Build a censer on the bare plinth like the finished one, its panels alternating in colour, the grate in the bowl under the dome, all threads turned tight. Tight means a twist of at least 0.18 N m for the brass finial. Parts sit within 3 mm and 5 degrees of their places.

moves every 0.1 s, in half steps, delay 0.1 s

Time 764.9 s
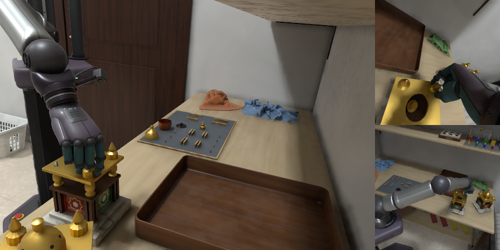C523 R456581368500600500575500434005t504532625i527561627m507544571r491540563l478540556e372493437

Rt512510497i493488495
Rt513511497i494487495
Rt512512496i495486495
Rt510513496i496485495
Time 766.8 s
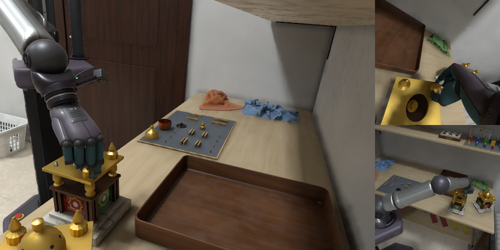C523 R456581368500600500575500434012t515527625i515565626m506544574r490540566l479539559e372493437

Rt500504499i500496499r500501499
Rt501508497i501492497m500500498r500501498l500500498
Rt501512496i501488496m500500497r500500497
Rr500500497l501500497
Rt501513497m500500497r500500497
Rm500500497r500500497l501501498
Rm500500497r500500497l500500498
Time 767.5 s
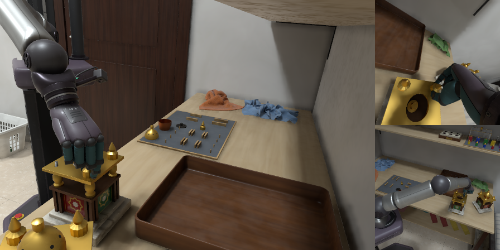C523 R456582368500600500575500434010t515528624i515564625m506544571r490540563l479539556e372493437

hold
Ri502488497m500500497r500501497l500500498
hold
hold
Rm500500497r500501498l500501498
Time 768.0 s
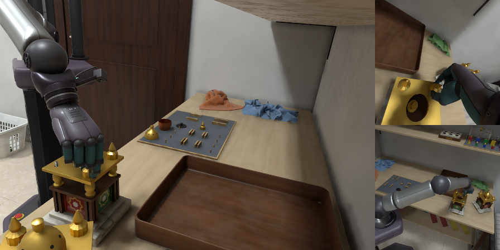C523 R456581368500600500575500434010t515529624i515564626m506544567r490541558l479540553e372493437

hold
hold
Rm500501498r500501499l500501499
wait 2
Rt501510497i501490497m500500501r500500501l500500501
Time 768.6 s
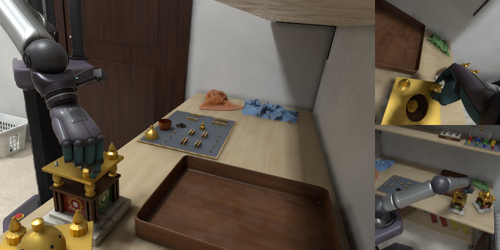C523 R456581368500600500575500434011t515529624i515564626m506545563r490542557l478542551e372493437

Rt500499500i500501500m500499502r500499502l500499502
Rt500495500i501505500m500499503r500499503
Rt496496500i505504500m500500503l501499502
Rt489500500i510500500m500500503r500500502
Rt485505500i513495500r500500502l501500502
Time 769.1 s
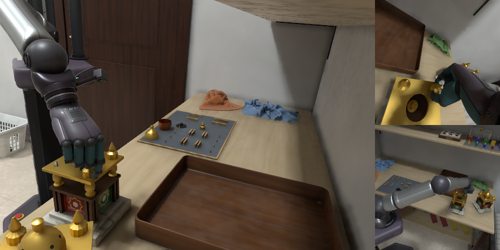C523 R456581368500600500575500434016t513525624i518568626m506544566r490541559l478540554e372493437

Rt487508500i512493500m500500502
Rt495509500i505492500
Rt504511499i498490498r500500501l500500501
Rt510513499i493487497m500500501
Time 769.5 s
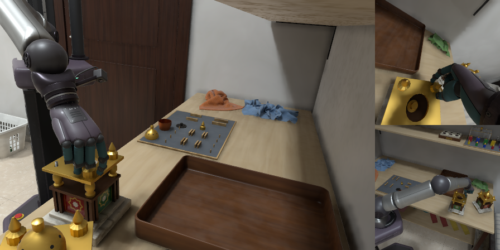C523 R456581368500600501575500434005t499533625i531560626m506544568r490541561l479540555e372493437

Rt512508500i494490497
Ri495492497m500500501r500500501
Rt511507499i495492497
Rt511508498i494492496m500500501
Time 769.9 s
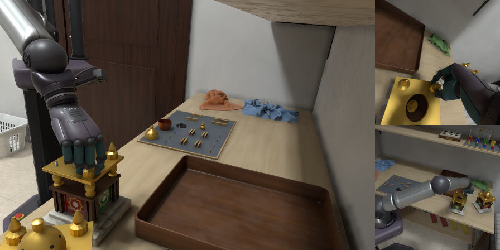C523 R456581367500600500575500434003t504534625i527558626m506544569r490541562l478540556e372493437

Rt511508497i493492496l500500501
Rt512509497i493491496
Rt512510496i494490496
Rt511511496i495489496
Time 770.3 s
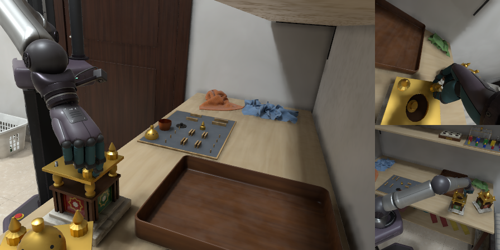C523 R456581368500600501575500434007t508531625i521562626m506544570r490541563l478540557e372493437

Rt510512496
Rt505499500i497502500
Rt504497500i499504500
Rt502495500i499506500
